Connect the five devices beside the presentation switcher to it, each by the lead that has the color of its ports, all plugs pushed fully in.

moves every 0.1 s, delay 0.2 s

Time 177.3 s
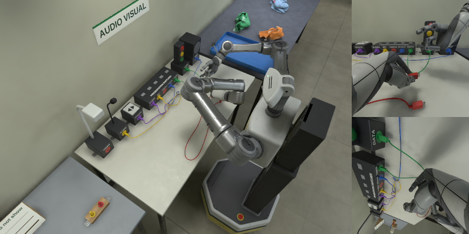C553 R543763544422508438506600504022t514524634i516578635m507547580r489544571e667732561 L566785518501580560595518474000t519450633i516429635m507452568r489454560e520710455

L490498499494499494500t505462475
L482497500490498490500t505462475
L478496500487497488500t505462475
L473496500484496484500t505462475
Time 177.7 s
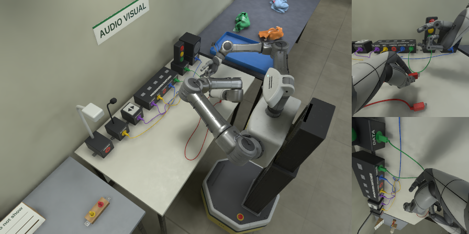C553 R543763544422508438506600504022t514524634i516578635m507547580r489544571e667732561 L563785518505583556596511474000t519450633i516429635m507452568r489454560e517710453

L470496500483495482500t505462475
L468496500484493480500t505462475
L467496500486492479500t505462475
L468498499488490479500t505462475
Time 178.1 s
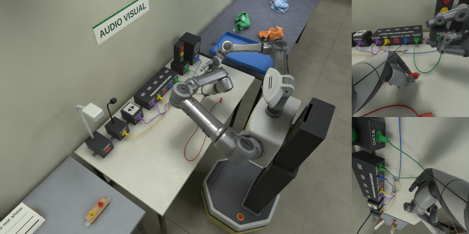C553 R543763544422508438506600504022t514524634i516578635m507547580r489544571e667732561 L553785518522591537597485481000t519449633i516429635m507452568r489454560e505711444

L469498499490489479500t505462475
L470498498493487479500t505462475
L471499497496485479500t505462475
L471499496499483480500t505462475
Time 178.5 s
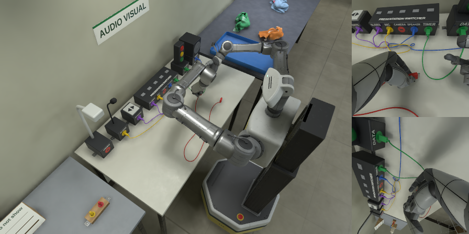C553 R543763544422508438506600504022t514524634i516578635m507547580r489544571e667732561 L541784518544586526589455500000t519449633i516429635m507452568r489454560e495718435

L472500496501481481500t505462475
L473499496503480483500t505462475
L475499495505480484500t505462475
L477500495507479486500t505462475
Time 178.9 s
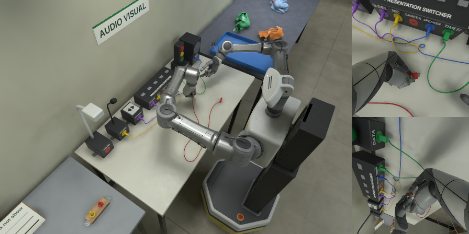C553 R543763544422508438506600504022t514524634i516578635m507547580r489544571e667732561 L529783518558572537570432521000t519449633i516429635m507452568r489454560e488727425

L478500495508478487500t505462475
L478500495509478488500t505462475
L479499495511478490500t505462475
L480499495512478492500t505462475
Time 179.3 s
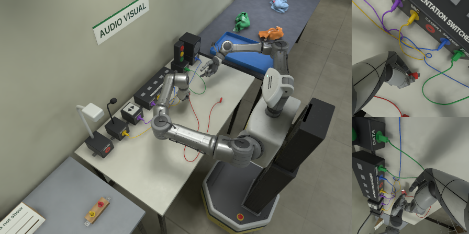C553 R543763544422508438506600504022t514524634i516578635m507547580r489544571e667732561 L519782518556556561547418532000t519449633i516429635m507452568r489454560e482735414

L481499495512478493500t505462475
L482500495513478494500t505462475e496517476
L483500496513478496500t505462475e497516478
L483500496513477497500t505462475
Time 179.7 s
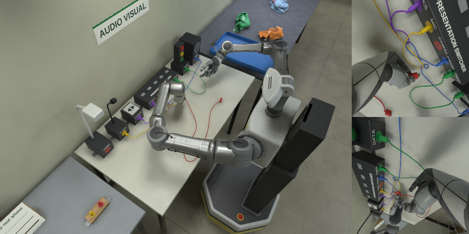C553 R543763544422508438506600504022t514524634i516578635m507547580r489544571e667732561 L510782517539538584527408530000t519449633i516429635m507452568r489454560e478741402

R501499499 L483501497513477498500t505462475
L481504500513478498500t505462475
L479510503511481498500t505462475
L476517508507488498500t505462475
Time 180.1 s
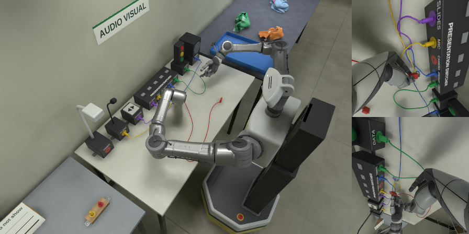C553 R543763544422508438506600504022t514524634i516578635m507547580r489544571e667732561 L502782517511520597515403518000t519449633i516429635m507452568r489454560e477746394

L475521512503494499500t505462475
L478517512t505462475
L483509510t505462475
L491502505t505463476i509544477
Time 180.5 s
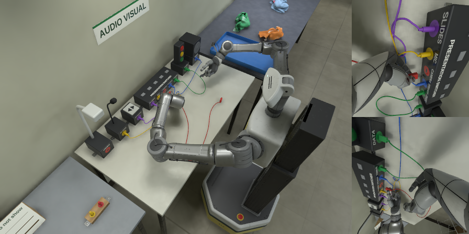C553 R543763544422508438506600504022t514524634i516578635m507547580r489544571e667731561 L491789522497512599510401512000t519449633i516429635m507452568r489454560e478754393

Lt505463476
L500499499t505462476
L500499499t505462476
L500499500t505462476
L499498501499499502500t505462476
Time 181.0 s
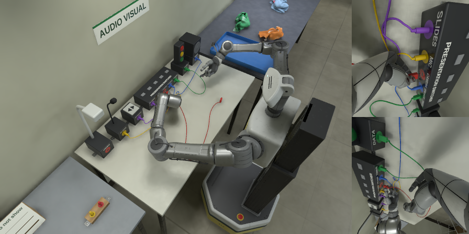C553 R543763544422508438506600504022t514524634i516578635m507547580r489544571e667731561 L488790524496512599510401512000t519449633i516429635m507452568r489454560e479755395

L497498503499499503500t505462476
L497499503499499502500t505462476
L497500502499499501500t505462476
L497500501t505462476
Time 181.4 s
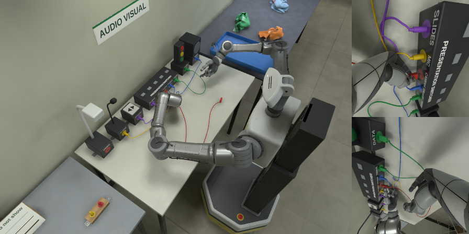C553 R543763544422508438506600504022t514524634i516578635m507547580r489544571e667731561 L487790525495513599513402513000t519449633i516429635m507452568r489454560e479754396

L497499501t505462476
Lt505462476
Lt505462476
L499499500t505463476
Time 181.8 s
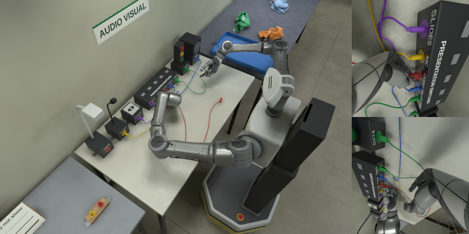C553 R543763544422508438506600504022t514524634i516578635m507547580r489544571e667731561 L486790526494514599513402514000t519449633i516429635m507452568r489454560e479754397

Lt505463476
Lt505462476
L498499501t505462476
L496499502t505463476
L495499503t505463476
L494499504t505463476
L494499504t505463476
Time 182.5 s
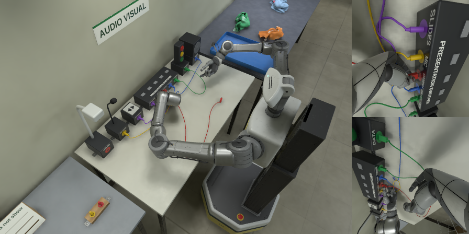C553 R543763544422508438506600504022t514524634i516578635m507547580r489544571e667732561 L486790526495514599513402514000t519449633i516429635m507452568r489454560e480754398

L493499505t505463476
L493499505t505463476
L493499505t505463476
Lt505463476
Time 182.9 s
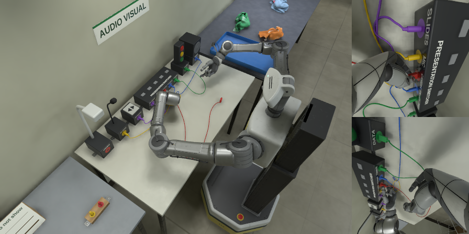C553 R543763544422508438506600504022t514524634i516578635m507547580r489544571e667732561 L485790527495514599513402515000t519449633i516429635m507452568r489454560e480753399

Lt505463477
Lt505463477
Lt505463477i509544478
Lt505463477
L498500501t505463476
L501499498t505463476
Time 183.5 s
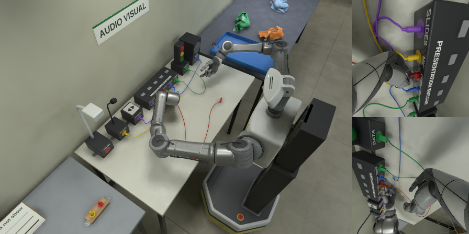C553 R543762544422508438506600504022t514524634i516578635m507547580r489544571e667732561 L484790527495514599513402515000t519449632i516428635m507452568r489454560e480753399

L501499498t505463476
L501499498t505463476
Lt505463476
Lt505463476
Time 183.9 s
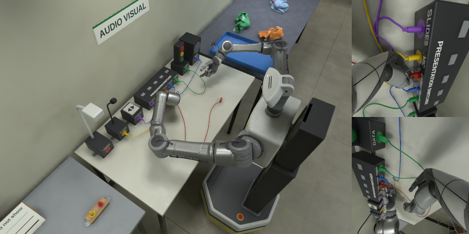C553 R543763545422508438506600504022t514524634i516578635m507547580r489544571e667732561 L485790527494514599513402514000t519449632i516428635m507452568r489454560e480753398

Lt505463476
Lt505463476
L501499498t505463476
Lt505463476
Lt505463476
Lt505463476
Lt505463476
Lt505463476
L500499498t504468480i508540481m500500501
L498499499t500489493i504524492m500502504r500501504
L497499500t496517501i501503499m500503507r500500507
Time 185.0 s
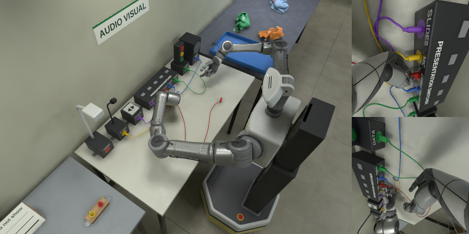C553 R543763544422508438506600504022t514524634i516578635m507547580r489544571e667731561 L485790527494514599513402514000t519449632i516428635m507452568r489454560e480753398

Lt496526502i500494501m500501510r500502509
Lt495527502i500492501r500502507
Lt498514501i500493501
Lt500503500i500496500m500499502
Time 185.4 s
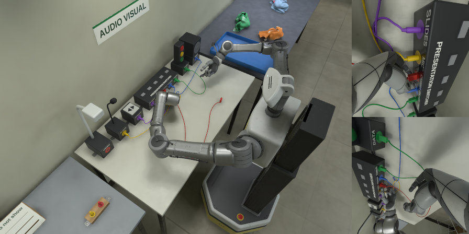C553 R543763544422508438506600504022t514524634i516578635m507547580r489544571e667731561 L484790527495514599513402514013t515469634i516425635m507454577r489456569e480754398

hold
L499498494i500500499
L497495484t500499500
L503489475i500501500
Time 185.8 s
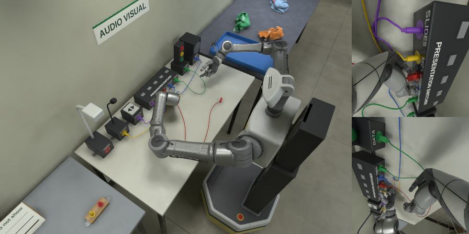C553 R543763544422508438506600504022t514524634i516578635m507547580r489544571e667731561 L484790527494514599513402514024t514477634i516420636m507453580r489457571e480753398

L515482470i500501500
L531477470499502502500i500502500
L542477473497506506500e494479490
L546483480494511510500e496478501
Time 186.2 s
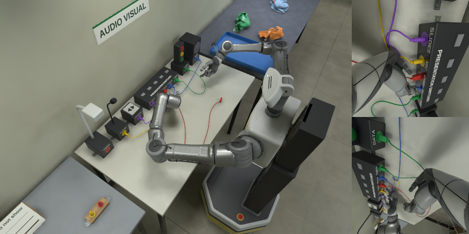C553 R543763544422508438506600504022t514524634i516578635m507547580r489544571e667731561 L487785517494514599513402514023t514476634i516421635m507453580r489457571e477752391

L543491489491515513500e498478512
L540498495490516515500
L538500498490517517500
L538500498491517517500
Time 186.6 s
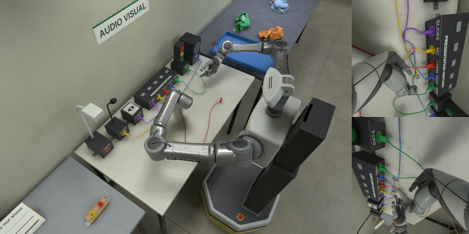C553 R543763544422508438506600504022t514524634i516578635m507547580r489544571e667731561 L504780510507522597531407519022t514476634i516422635m507453580r489457571e476743390

L538500497491516518500
L537500497491515518500
L536500498491515519500
L536500498492515519500
